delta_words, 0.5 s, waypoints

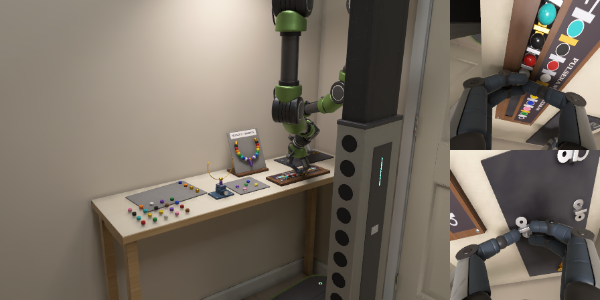R 399 655 2033, 4 100 4, -42 -2 91, 11, tips 0 -15 129, 12 15 130, -12 12 130. L 340 666 1814, 13 99 5, -71 5 70, 0, tips 0 5 125, 12 -5 124, -12 -4 130. Base. Camera 1487, 0 29 96, 100 1 0

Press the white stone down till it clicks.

R down 1 away 1 tipaway 0 close 3t500501499i500498499m500500500 L left 2 up 10 near 4 tipaway 0 open 1t500501503i500499505m500499500 B500500500
